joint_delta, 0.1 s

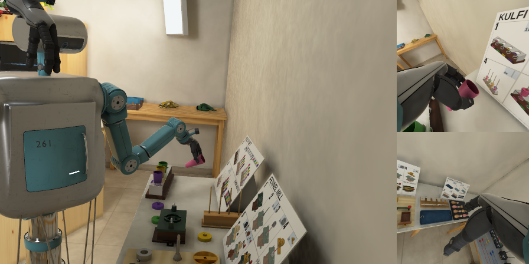R joints 122 32 -60 90 82 -115 54, 438 -177 610, 0 0 -100, 100 0 0, 96, tips 15 -12 123, 21 106 124, 4 106 125. L joints -9 16 90 108 5 -80 48, 29 739 153, 34 24 -91, 55 -83 -1, 35, tips 14 -20 124, 22 -70 126, 4 -70 125. Torso joints 429. Base. Camera 1221 -502 662, -68 70 -21, 70 71 7

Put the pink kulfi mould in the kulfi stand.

L491461580514603570474485t503479495i499515496m500504499 B500500500
